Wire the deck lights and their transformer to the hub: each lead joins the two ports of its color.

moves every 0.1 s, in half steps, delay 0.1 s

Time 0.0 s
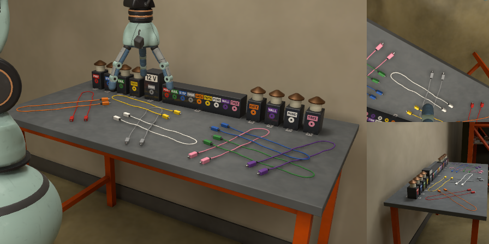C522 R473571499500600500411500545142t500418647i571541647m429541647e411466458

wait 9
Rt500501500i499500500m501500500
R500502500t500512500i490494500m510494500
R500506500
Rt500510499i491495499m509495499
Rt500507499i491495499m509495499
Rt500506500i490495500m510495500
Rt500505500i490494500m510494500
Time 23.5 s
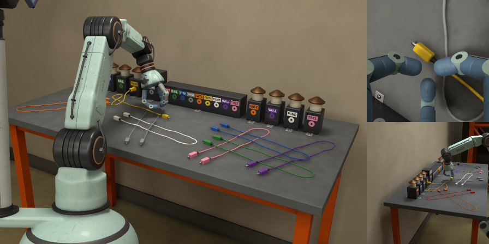C522 R480637625534588467437547561017t500484633i514508633m485509633e438553567

R504532496
R502528498
R502522500
R500518500
Rt500504500i496498500m504497500
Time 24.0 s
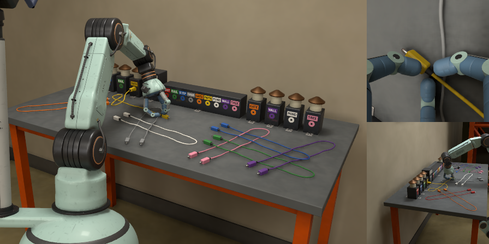C522 R480643624534588468437547562017t500483632i514507632m485509633e439554568

Rt500504501i496499501
Rm505497500
Ri496499501m505498500
Ri496499501m505498500
R500516500t500498501i496498500m500500499
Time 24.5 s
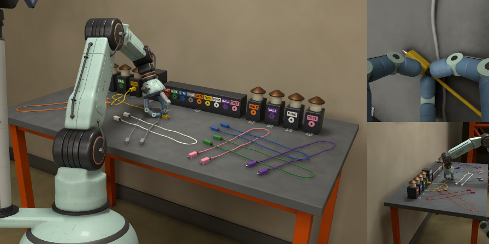C522 R480643624534588468437547562010t500483632i510505632m489506634e439554568

Ri495498500
Rt500500501i498500499m503499498
Rt500504500i495499497m507497497
Rt500507498i492498494m510495494
R502508500t500505499i494498496m508497495
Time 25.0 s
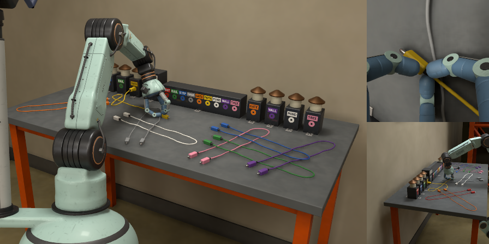C522 R480643624534588468437547562009t500482631i508503632m490505633e438554569

R502502500t500504500i495499497m506498497
R502494498i494499497m507497496
R502484498t500502501i493498496
R500476500t500503500i492497495m508496495
R500472502
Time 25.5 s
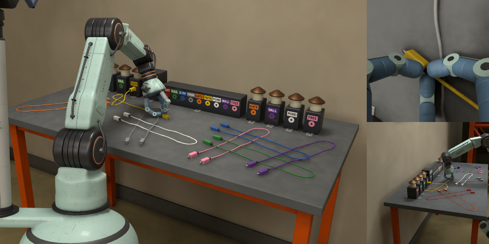C522 R481641624534588468437547562006t500486630i508503633m491503632e438553567

R500470500t500501500i493499496m507498496
R500468500i493499497m506499497
R500474500t500501500i492499496m507498496
Rt500500501i493499497m507499497
hold
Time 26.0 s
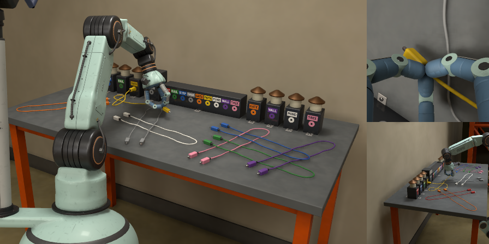C522 R480634624534588468437547562003t500488630i508501633m491502632e438552566

R500500500
Rt500501500
R504494500500494496500t500503498i490498494m510497494
R508484499501484492500t500505497i487496491m513495491
R514478496503474490500t500505497i486495490m514495490
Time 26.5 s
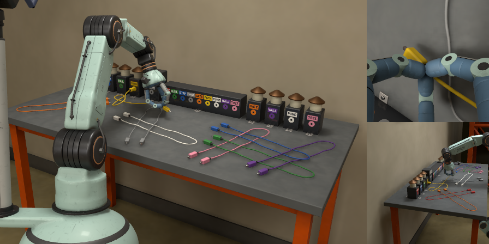C522 R481633624537588469436548559002t500489630i508501633m492502633e437551564

R523480493500466486500t500506496i484494488m516494488
R531486492496460482500t500508495i482493485m518493486
R534492494494454481500
R536496494492448481500t500508495i481493485m518493485
R533498492488448481500t500509494i480492483m519492484
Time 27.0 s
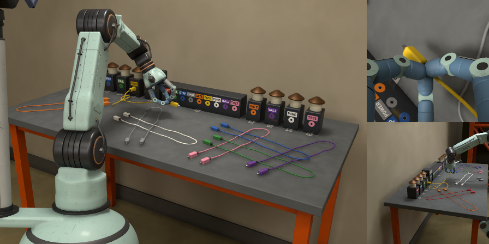C522 R489629623558580485426559532001t500490630i508501633m492501633e434545555

R531500492486448481500t500511493i478491481m521491481
R532502494484448482500t500508495i481493485m519493485
R532502494484448484500t500509494i480492483m520492484
R532504494482450484500t500511492i478491480m522491481
R534504494480450484500t500510494i479492483m520492483
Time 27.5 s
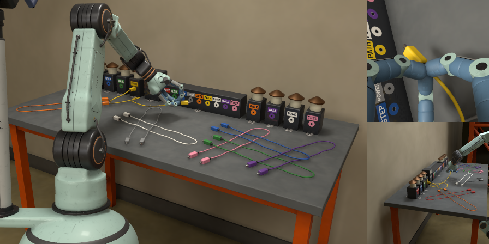C522 R499629622572569506432572487001t500490631i508500634m493501634e433540548

R534506496478450486500t500509494i480492484m519492484
R536508496476450487500
R536510496476452487500t500511492i478491480m521491481
R538510500476452487500t500509493i480492483m520492483
R541512503474452487500
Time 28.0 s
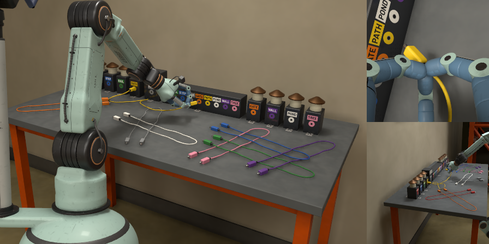C522 R508631622573563527458572445000t500490631i507501634m493501634e434539544

R541514507477458489500
R540516512479462490500t500510493i479492482m520491482
R534516518483470492500i480492483m520492483
R527512525489482495500
R519508522496492496500
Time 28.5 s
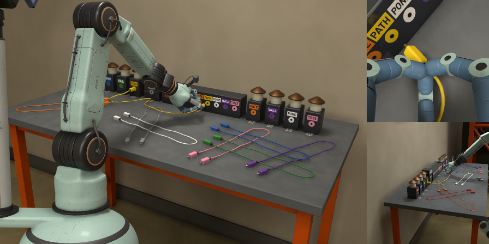C522 R518635626568563539488562422000t500490631i508501634m493501634e439541548

hold
R502498502502498500500
R500498500
hold
hold
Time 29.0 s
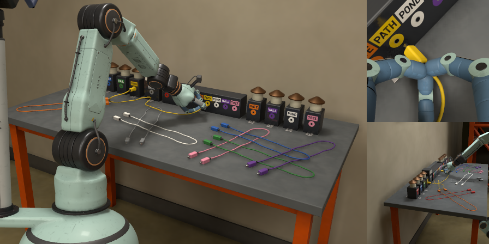C522 R520636628567562540490561422000t500490631i508501634m493501634e439542549

hold
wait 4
R501496506500496500500
R503494510502490500500
R505496509
R505500509
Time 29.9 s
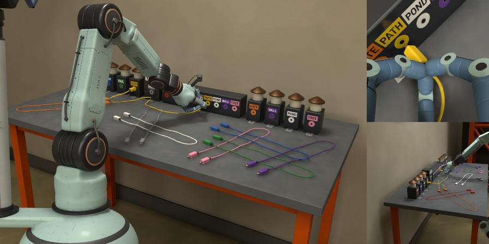C522 R520635630565562544494562422000t500490631i508501635m493501634e440542549

R505500511
R505500509
R507500509
R508500513t500511492i478491480m521490481
R508500515t500512491i476490478m523489478
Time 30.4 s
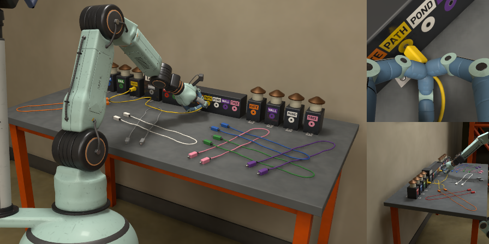C522 R521635632565562544493562422000t500491631i508501635m493502634e441543551

R508500515t500513489i474488475m525488475
R510500517
R510500515
hold
Rt500513490
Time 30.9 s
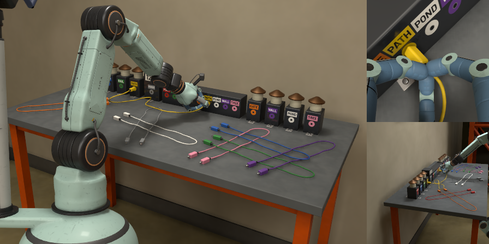C522 R522635633565562544493562422000t500492631i508502635m493503634e441543552

R505500508
R500500502
R500500498
R500500496t500513489
hold
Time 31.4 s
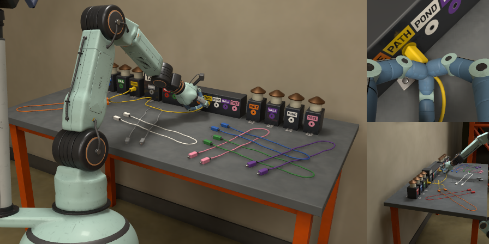C522 R522635633565562544494562422000t500492632i507501635m493502635e441543551

Rt500511492i477490480m522489481
Rt500511491i477490479m522489479
Rt500513490i475489477m524488477
Rm524489477
R498500498t500508493i482493483m517493483
R498500500t500499498i496501493m504500493
R498500500t500493500i506507497m494506497
Rt500492501i507508498m492507498
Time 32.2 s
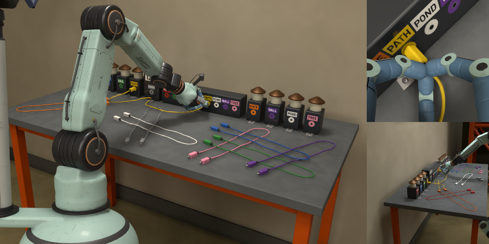C522 R522635633565562544494562422002t500489631i508502632m492502632e441543551

Rt500494502i508508500m492508500
Ri504503501m496504501
Rm499501500
Ri500499500m500499500
R495494494
R480480484504502500500
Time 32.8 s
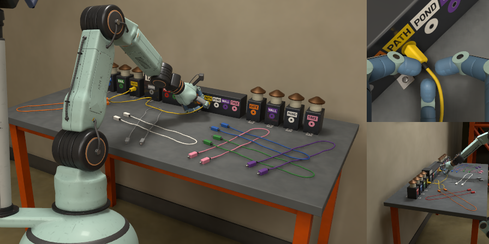C522 R521634632565562544494562422018t500483633i515509633m485508632e441542550

R467470472508508503500
R457472459515520508500
R452480453524534513500
R452486449528546519500
R452490447531552521500
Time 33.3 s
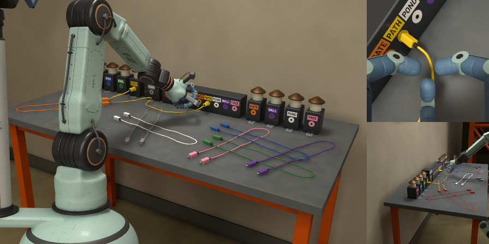C522 R510628621569561539471573438018t500483633i515508632m485508632e432537539

R454494449531554523500
R458496452531556523500
R461498456529556521500
R463498458527556521500
R463498458527558521500
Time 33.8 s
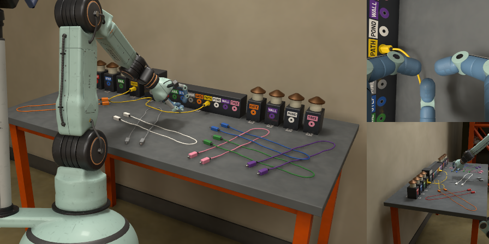C522 R499627607572567520435575484018t500483633i515508632m485508632e428534531

R465498462525560521500
R467500461523562522500
R468500463522562520500
R468500463520562520500
R470500463516562520500
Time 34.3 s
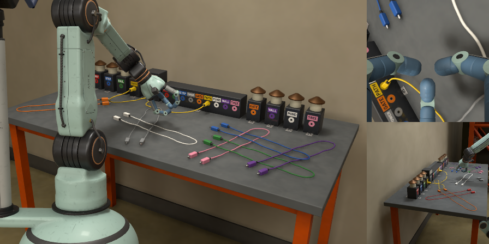C522 R490627596563578497429559539018t500483633i515508632m485508632e427534528

R472500463514564519500
R472502463512564519500
R469502461510564519500
R469502461508564519500
R469504459504566518500
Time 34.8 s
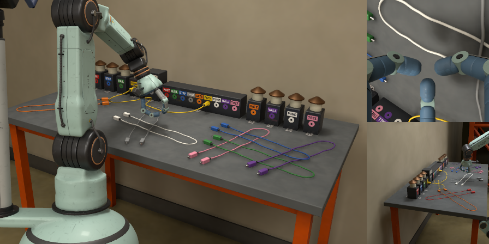C522 R481628585540588476457542580018t500483633i515508632m485508632e427534529

R469506457500566518500
R469506455498566518500
R469508455496562519500
R469510457492554517500
R472514463490542515500
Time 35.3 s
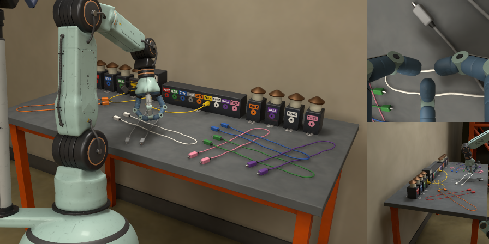C522 R471630572506591460502540591018t500483633i515508632m485508632e428535531

R479520470487530513500
R486520479489518509500
R495510491494508505500
hold
R500500500
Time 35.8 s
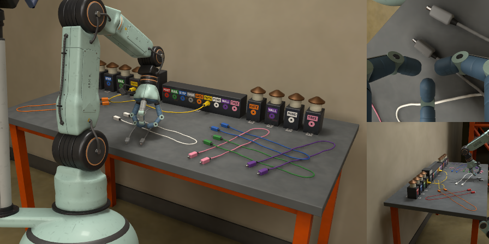C522 R467633568493588454513547587018t500483633i515508632m485508632e430535535

hold
R500506498
R499518490
R496528484
R496532486500498500500
R499532490
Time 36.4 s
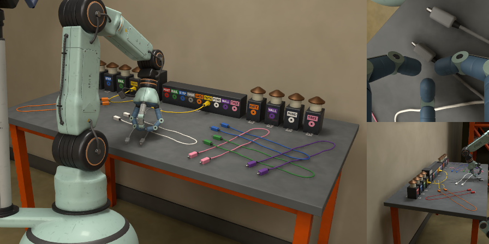C522 R467637565493588454513547587018t500483633i515508632m485508632e431536535

R499530494
R500526496
R500520500
R500514500
Rt500504501i496498500m504498500
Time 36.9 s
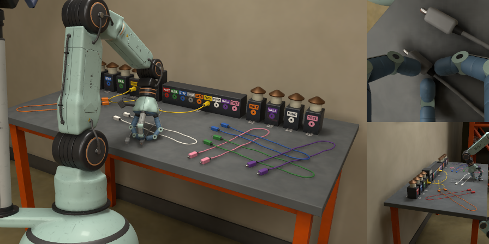C522 R467643564493588453512547587018t500482631i515508632m485508632e432536537

Rt500503501
Ri496498500m504498500
Ri496498500m504498500
Ri496498500m504498500
Rt500500502i499500500m500500501
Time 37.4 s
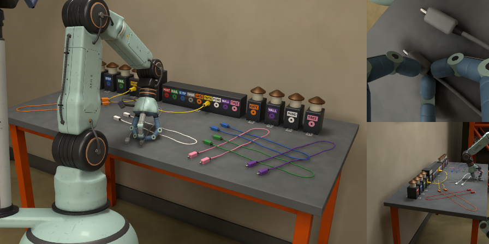C522 R467643564493588453512547587011t500482631i510506633m490506633e432536537

Rt500501500i497498497m503499497
Rt500503499i493497495m506497495
Rt500506498i491495493m509495493
hold
R500506500
R500498500
